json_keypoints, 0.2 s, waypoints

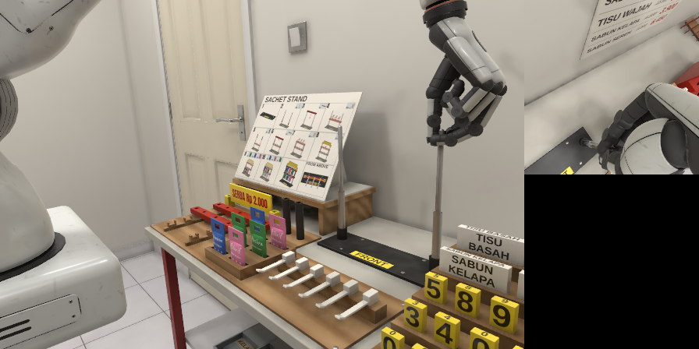R 747 -156 270, -14 40 -91, 33 -84 -43, 0, tips 22 61 175, 32 71 176, 8 68 174, -15 61 79, -31 60 72. Base. Camera 88 -515 376, 57 79 -22, 80 -60 -7
{"arm": {"points": [763.7, -204.0, 378.5, 743.4, -147.5, 274.2, 749.9, -164.3, 265.7], "thumb": [22.3, 61.0, 174.8], "index": [32.4, 71.1, 175.9], "middle": [8.2, 67.8, 173.7], "ring": [-14.5, 61.0, 79.5], "little": [-31.1, 59.8, 72.1]}, "base": [0.0, 0.0, 0.000]}

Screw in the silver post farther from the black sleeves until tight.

{"arm": {"points": [742.9, -211.8, 379.5, 748.1, -152.0, 275.1, 746.4, -170.0, 266.6], "thumb": [25.2, 86.3, 163.8], "index": [30.0, 62.0, 171.9], "middle": [7.7, 60.9, 169.7], "ring": [-14.9, 61.5, 79.1], "little": [-30.5, 59.7, 72.0]}, "base": [0.1, -0.1, 0.000]}
